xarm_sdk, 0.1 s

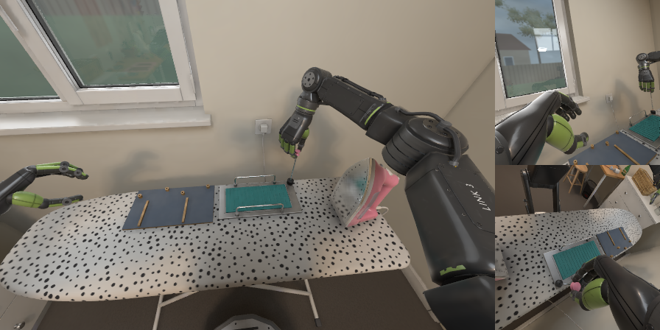R 575 -228 1041, 16 -27 -95, -51 80 -31, 6, tips 13 38 124, 21 66 125, 4 52 124, -13 56 122, -28 57 109. L 427 373 1096, 37 -68 -63, -79 14 -60, 36, tips 15 -22 124, 21 -73 126, 4 -72 125, -13 -73 121, -28 -75 109. Base. Head -6 43. Camera 106 -6 1433, 73 -7 -68, -10 -100 0
right.set_servo_cartesian([575.4, -228.3, 1040.8, -161.7, -0.9, -147.8])
right.set_gripper_position(55)
right.move_thumb(13.1, 37.6, 123.9)
right.move_index(20.8, 65.9, 125.3)
right.move_middle(3.8, 51.9, 123.5)
right.move_ring(-12.8, 55.7, 122.0)
right.move_little(-27.8, 57.4, 108.9)
left.set_servo_cartesian([426.8, 373.0, 1095.7, -136.4, -28.9, -124.5])
left.set_gripper_position(316)
left.move_thumb(14.9, -21.6, 124.1)
left.move_index(20.7, -72.5, 125.6)
left.move_middle(3.8, -72.2, 125.3)
left.move_ring(-12.8, -73.1, 121.1)
left.move_little(-27.7, -74.7, 108.8)
base.move(0.0, 0.0, 0.0)
head.move(-5.6, 43.0)

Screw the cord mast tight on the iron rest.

right.set_servo_cartesian([573.2, -228.1, 1039.9, -161.4, -0.5, -177.8])
right.set_gripper_position(0)
right.move_thumb(16.6, 48.8, 120.4)
right.move_index(20.3, 60.5, 124.1)
right.move_middle(3.9, 51.9, 123.6)
right.move_ring(-12.8, 55.8, 122.0)
right.move_little(-27.8, 57.5, 108.9)
left.set_servo_cartesian([426.5, 373.0, 1096.0, -136.3, -28.9, -124.5])
left.set_gripper_position(318)
left.move_thumb(15.0, -21.5, 124.1)
left.move_index(20.6, -71.9, 124.8)
left.move_middle(3.8, -72.3, 125.3)
left.move_little(-27.8, -74.8, 108.8)
base.move(-0.1, 0.0, 0.0)
head.move(-5.8, 43.0)
